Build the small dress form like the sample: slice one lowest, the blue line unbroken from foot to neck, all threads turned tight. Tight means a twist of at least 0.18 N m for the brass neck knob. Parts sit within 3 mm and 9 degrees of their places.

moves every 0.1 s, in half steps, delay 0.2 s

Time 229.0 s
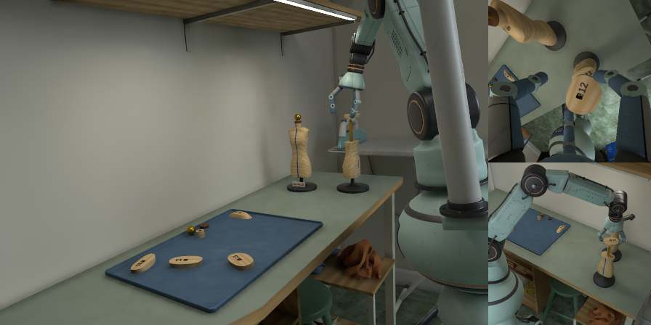C511 R594530615475597506594526477083t500452646i544525647m456524647e605447528

R493508500498488471500i502500500m498500500
R490508499496486465500i501499500
R490512499496486465500
R492512498496486465500
R494512497496486465500
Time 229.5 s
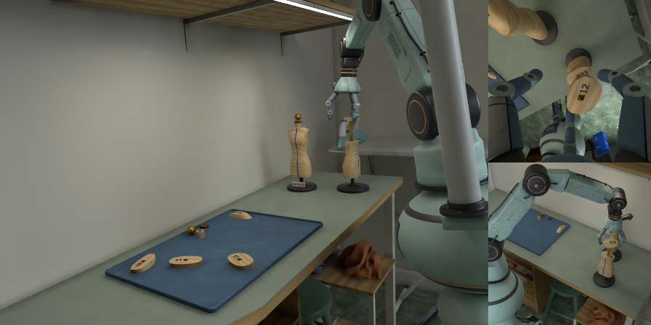C511 R593534615492600504598508484095t500445647i548529647m452528647e601449529

R494514497496486465500
R495518499496486465500t500504500i496497500m505497500
R495520499496486465500i491495500m508495500
R494518497496488468500m504498500
R496512498498492480500t500503500i496498500m504498500
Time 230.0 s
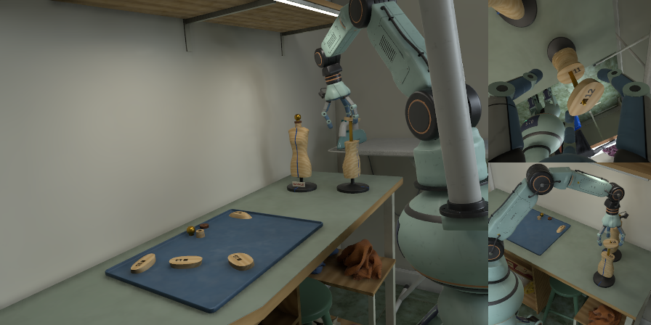C511 R592538614525597501597475497094t500446647i548528647m452528647e593453532

R499506498t500504500i500500499m503498500
R502502499499500498500t500504500
R500502500500502500500t500501500i498499500
R500502504500516500500t500501500i495497500m502499500
R500500507500530500500t500502499i493496500m504498499
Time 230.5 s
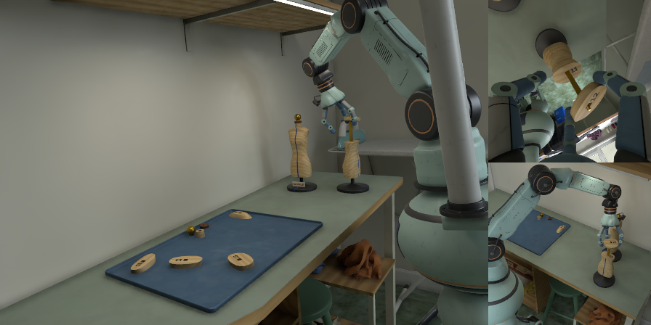C511 R592540614540592501592460504080t500452647i542524646m459523647e589455533

R500500509500536500500t500503499
R503500510500538500500t500501500i499501500m499501500
R503500510500538500500
R503500510500538500500
R502500508500536500500
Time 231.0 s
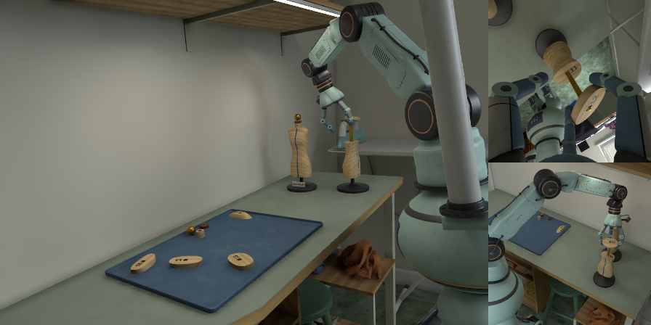C511 R592541615538592491590461480072t500454646i537521647m463522646e589461539

R503502510500536500500i501500500
R505502509500538500500
R505502509500534500500
R502512503500520500500
R502524499
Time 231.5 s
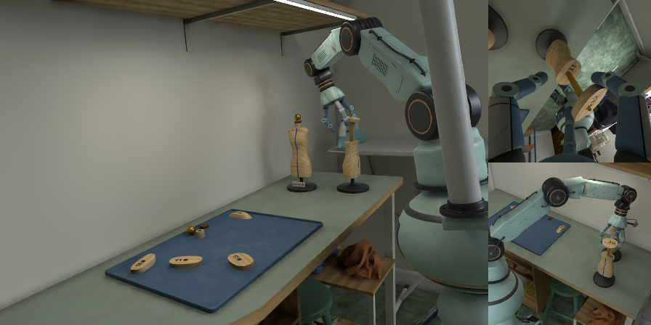C511 R593541617534592479579461452076t500454647i540523647m460523647e591470547

R500542500
R500558500
R500568500
R500562500
R500544500
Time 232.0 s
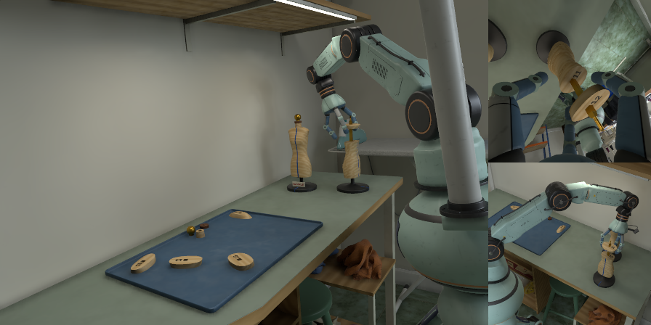C511 R593550618531592475572460443076t500454647i540523647m460523647e591475550

R500526500t500494500i505503500m495503500
R500518500t500491500i507505500m493504500
R500510500i507505500m493504500
Ri504503500m496502500
hold
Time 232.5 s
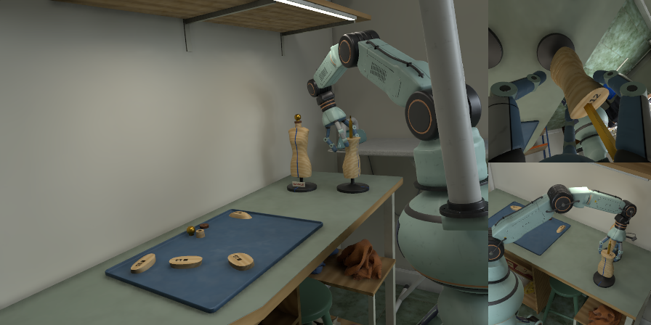C511 R593561618531592475572460443086t500449647i544525647m456526647e591478552

Ri499500500m501500500
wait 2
R494492506
R485484513
R470470524
R467456528500498500500t500497500i502501500m498501500
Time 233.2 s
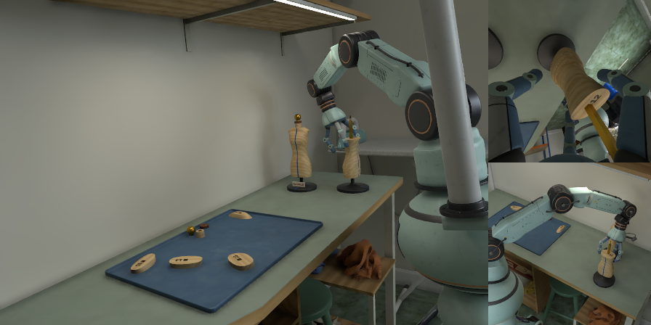C511 R593560618531592475572461443095t500445647i548528647m452528647e590478552

R499438503496488505500
R538426469493476508500
R559432434493468511500
R560452411492464514500i501500500m499500500
R543476397490460515500
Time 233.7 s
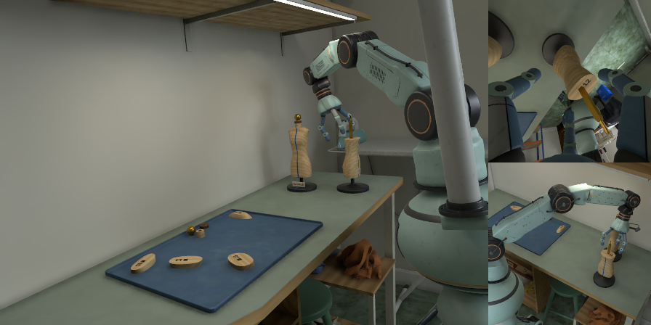C511 R592546620530592476578462451098t500442647i549529647m451529647e591475551

R522496386490458515500
R495514386490456515500
R472528390490454515500
R453540398488452516500
R444544405488452516500
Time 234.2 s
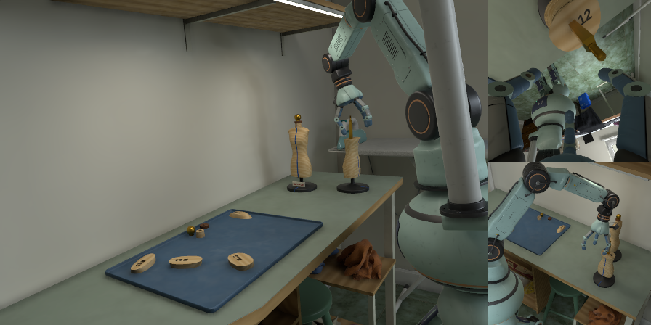C511 R600542591526594480595471488099t500442647i550529647m450529647e596447526

R438546407491450517500
R433546411491450517500
R430546413491450517500
R427546417493448516500
R424544419493446516500
